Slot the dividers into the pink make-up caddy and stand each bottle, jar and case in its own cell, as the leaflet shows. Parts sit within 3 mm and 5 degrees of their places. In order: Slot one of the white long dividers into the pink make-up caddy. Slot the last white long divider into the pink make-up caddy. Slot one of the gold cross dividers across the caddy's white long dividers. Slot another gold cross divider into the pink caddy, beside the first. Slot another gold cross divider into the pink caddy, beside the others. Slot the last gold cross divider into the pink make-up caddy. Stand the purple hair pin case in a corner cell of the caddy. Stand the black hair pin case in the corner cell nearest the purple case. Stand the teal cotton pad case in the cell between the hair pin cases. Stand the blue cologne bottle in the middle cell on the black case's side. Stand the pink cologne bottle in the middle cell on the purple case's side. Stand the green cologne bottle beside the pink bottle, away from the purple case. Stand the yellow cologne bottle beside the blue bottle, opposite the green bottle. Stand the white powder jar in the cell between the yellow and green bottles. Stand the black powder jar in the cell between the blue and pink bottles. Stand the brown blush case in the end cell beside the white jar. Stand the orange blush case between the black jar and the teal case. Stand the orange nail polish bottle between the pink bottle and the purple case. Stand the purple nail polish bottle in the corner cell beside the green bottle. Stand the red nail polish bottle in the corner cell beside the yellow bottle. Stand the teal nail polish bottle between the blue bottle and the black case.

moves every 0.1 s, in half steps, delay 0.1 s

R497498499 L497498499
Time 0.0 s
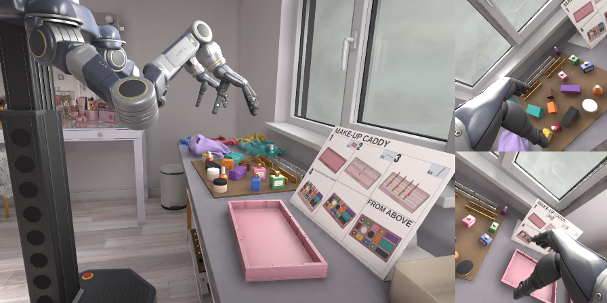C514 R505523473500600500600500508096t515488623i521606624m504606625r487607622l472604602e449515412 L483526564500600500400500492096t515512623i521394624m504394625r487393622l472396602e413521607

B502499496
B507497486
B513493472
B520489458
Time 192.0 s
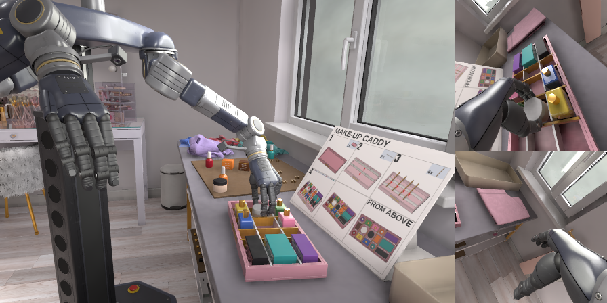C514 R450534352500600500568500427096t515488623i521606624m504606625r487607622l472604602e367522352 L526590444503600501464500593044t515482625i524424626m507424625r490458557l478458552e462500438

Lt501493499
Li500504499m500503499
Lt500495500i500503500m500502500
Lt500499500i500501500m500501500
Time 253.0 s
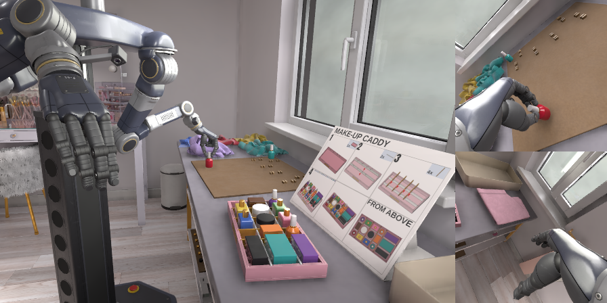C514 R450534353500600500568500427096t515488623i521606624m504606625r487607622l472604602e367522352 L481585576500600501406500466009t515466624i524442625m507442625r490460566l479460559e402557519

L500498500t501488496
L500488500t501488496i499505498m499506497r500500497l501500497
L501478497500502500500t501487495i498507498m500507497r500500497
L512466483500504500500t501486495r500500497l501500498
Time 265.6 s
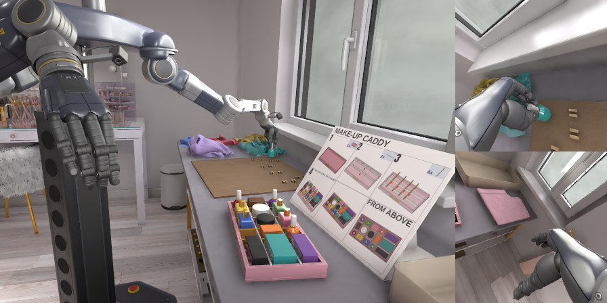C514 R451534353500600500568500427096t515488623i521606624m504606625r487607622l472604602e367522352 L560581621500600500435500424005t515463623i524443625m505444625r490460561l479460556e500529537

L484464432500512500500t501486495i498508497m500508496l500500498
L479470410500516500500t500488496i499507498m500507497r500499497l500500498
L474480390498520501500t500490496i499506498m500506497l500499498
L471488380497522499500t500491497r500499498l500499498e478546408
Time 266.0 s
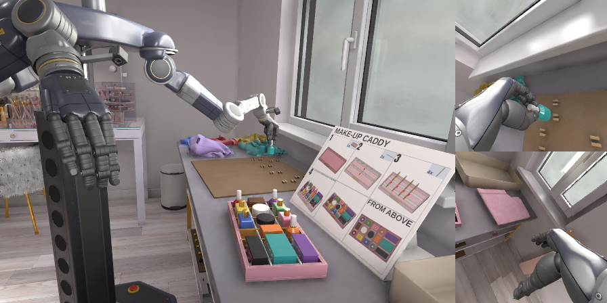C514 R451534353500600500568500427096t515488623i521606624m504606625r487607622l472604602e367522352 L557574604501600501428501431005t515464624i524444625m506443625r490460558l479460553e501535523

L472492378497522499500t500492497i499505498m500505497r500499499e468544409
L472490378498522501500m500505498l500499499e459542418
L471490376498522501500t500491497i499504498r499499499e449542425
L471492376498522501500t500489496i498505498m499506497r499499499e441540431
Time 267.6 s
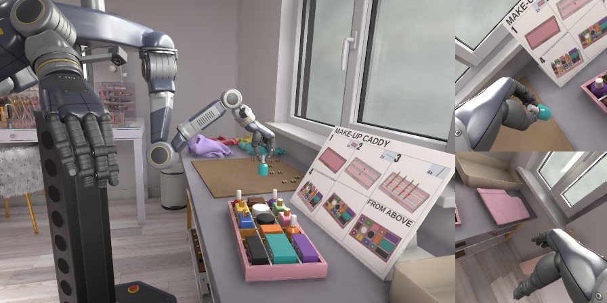C514 R451534353500600500568500427096t515488623i521606624m504606625r487607622l472604602e367522352 L532567494503600500400503491006t515465624i523444625m506443625r490457556l478459551e446564487

L475492378498522501500t500489496i499506498m500506497e481498489
L475490378499522498500t500487496m500507497e487496479
L473490379499522498500i499507497e489492474
L473490379500522500500e492488466
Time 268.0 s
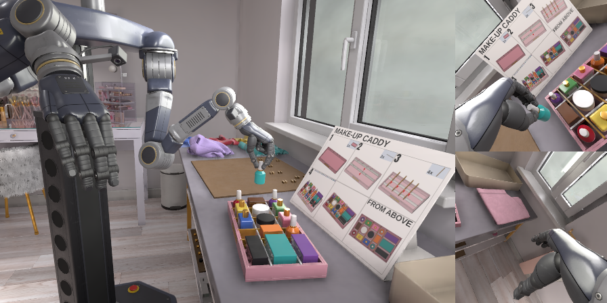C514 R451534353500600500568500427096t515488623i521606624m504606625r487607622l472604602e367522352 L526564463503600499401504510005t514464624i524444625m506443625r490457556l478459551e441563484

L473492379500522500500t500488496i499506498e495484462
L473492379500522500500e495482458
L473490379499522498500e495480455
L473490384499522498500t500490497i498505498e496478457
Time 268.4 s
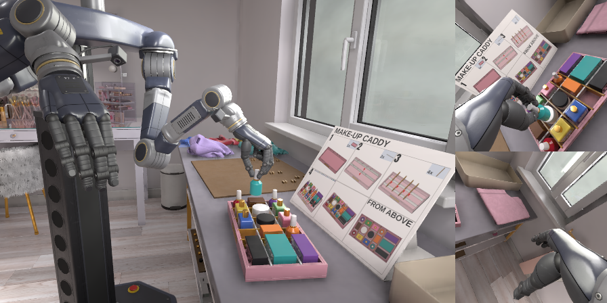C514 R450534352500600500568500427096t515488623i521606624m504606625r487607622l472604602e367522352 L520563438503600499403503525005t514464624i524444625m506443625r490457556l478459551e440561477

L477500395499520498500m500506497e496480466
L479512410497516499500t500491497i499505498
L484524437498512501500
L490530462500508500500
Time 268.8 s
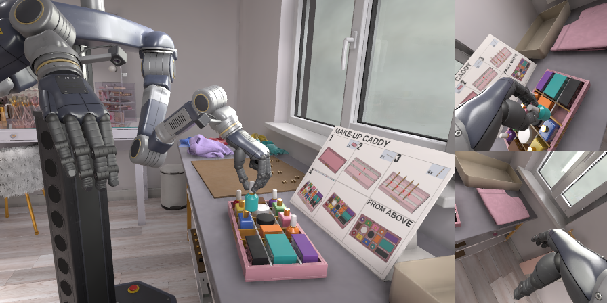C514 R450534352500600500568500427096t515488623i521606624m504606625r487607622l472604602e367522352 L515564416504600499408504538006t514464624i524444625m506443625r490457556l478459551e439556470

L496528484
L499522498
L499512503
hold
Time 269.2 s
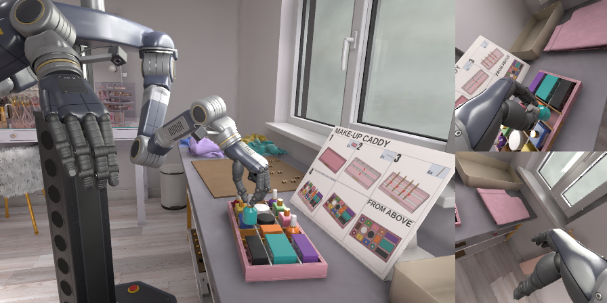C514 R451534353500600500568500427096t515488623i521606624m504606625r487607622l472604602e367522352 L515570412504600499409504540006t514464624i524444625m506443625r490457556l478459551e439557471

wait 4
L500498504
hold
L500498504
hold
hold
L497510504
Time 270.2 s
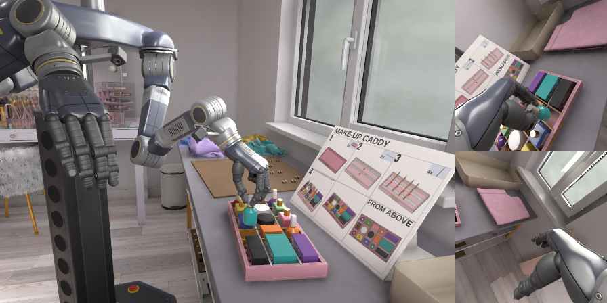C514 R450534352500600500568500427096t515488623i521606624m504606625r487607622l472604602e367522352 L515570412504600499409504540006t514464624i524444625m506443625r490457556l478459551e439557471

L497522504497500499500
L497538504t501490497
L499550503
L499546503
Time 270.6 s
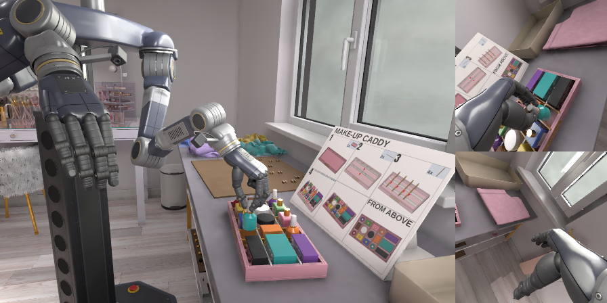C514 R450534352500600500568500427096t515488623i521606624m504606625r487607622l472604602e367522352 L515575413504600498409505540006t514464624i524444625m506443625r490457556l478459551e438559474

L499536503
L499522503
L499510503
hold
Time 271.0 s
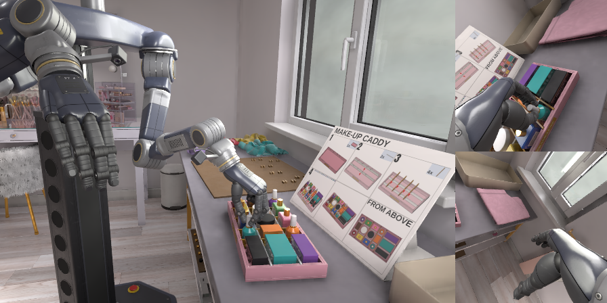C514 R450534352500600500568500427096t515488623i521606624m504606625r487607622l472604602e367522352 L515584413504600498409505540006t514464624i524444625m506443625r490457556l478459551e438561478

L499500503
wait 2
Lt500495499i499502500m500503499
Lt500501500i500501500m500501500
Lt500502500i500499500m500499500
Lt500503500i500497500m500497500
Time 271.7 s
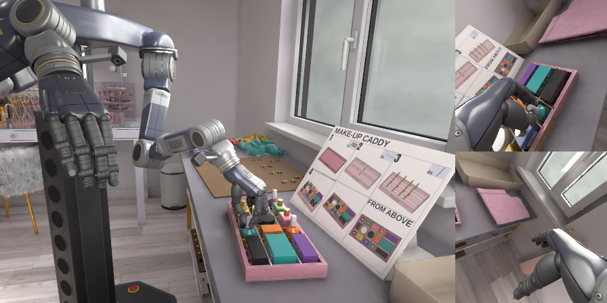C514 R450534353500600500568500427096t515488623i521606624m504606625r487607622l472604602e367522352 L515584413504600498409505540008t514466624i524444625m506443625r490457556l478459551e438561479

Lt500503500i500496500m500496500
Lt500507500i500490500m500490500r500501502l500501501
Lt500515500i500483500m500484500r500504503l501503503
Lt501516500i500483500m500483500r500501505l501502505
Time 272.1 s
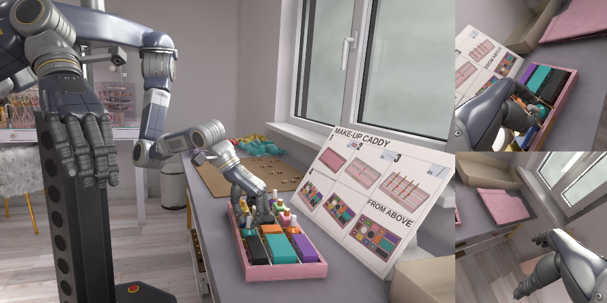C514 R450534352500600500568500427096t515488623i521606624m504606625r487607622l472604602e367522352 L515585413504600498409505540022t514472624i524436625m506435625r490458557l478459552e438561479

Li500489500r500501504l500501503
Ll500500502
Lr500500502l500500502
Lr500500502
L499494503r500500502l501500502
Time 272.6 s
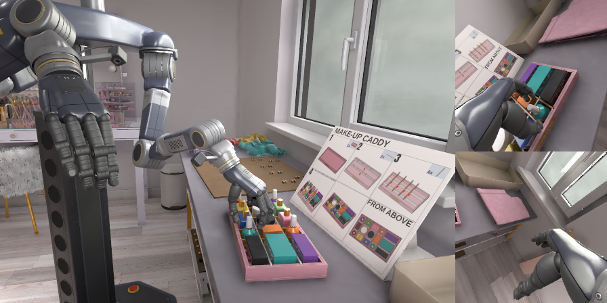C514 R450534352500600500568500427096t515488623i521606624m504606625r487607622l472604602e367522352 L515585413504600498409505540050t515486624i524421625m506421625r490459562l478461557e438561479

L499484503r500500502
L501468502r500500502l500500502
L499450503r500500502
L495434507e499484467
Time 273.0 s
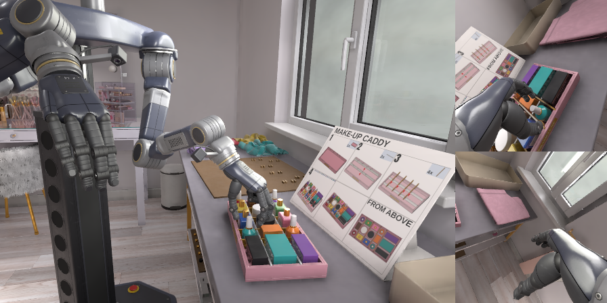C514 R450534353500600500568500427096t515488623i521606624m504606625r487607622l472604602e367522352 L515580413504600498409505540050t515486624i524421625m506421625r490459565l479461559e438560476

L488424515
L475422530
L463426547
L455438558
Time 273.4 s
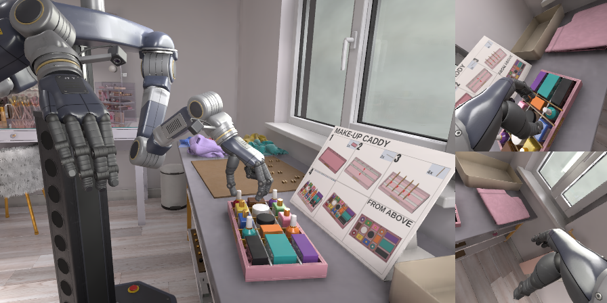C514 R450534352500600500568500427096t515488623i521606624m504606625r487607622l472604602e367522352 L511563417505600497409505540050t515486624i524421625m506421625r490459566l478461559e437558472

L455450561
L461464551
L473478536
L486488521
